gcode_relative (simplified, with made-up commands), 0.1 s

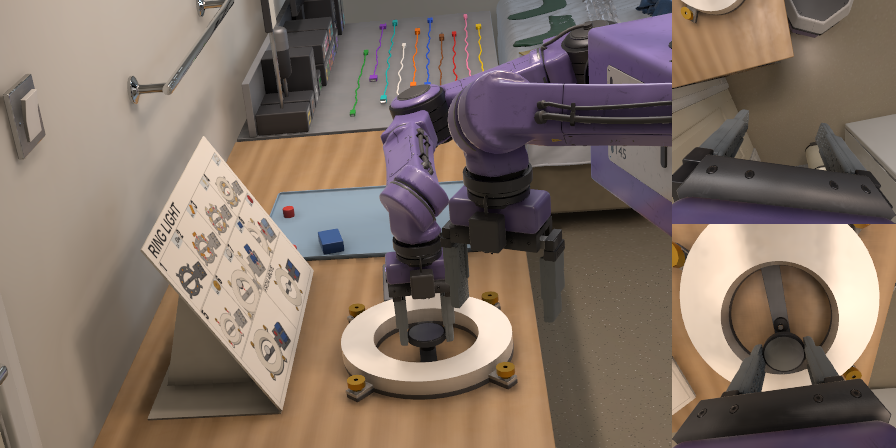R 458 -24 50, 0 0 -100, -96 27 0, 54. L 472 328 281, 0 0 -100, -72 69 0, 94. Base. Camera 855 1316 868, -19 -89 -41, -96 26 -12

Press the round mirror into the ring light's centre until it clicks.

T1 G91 G1 X-0.8 Y-1.9 Z-0.2 A0.0 B0.0 C0.0 S43.6
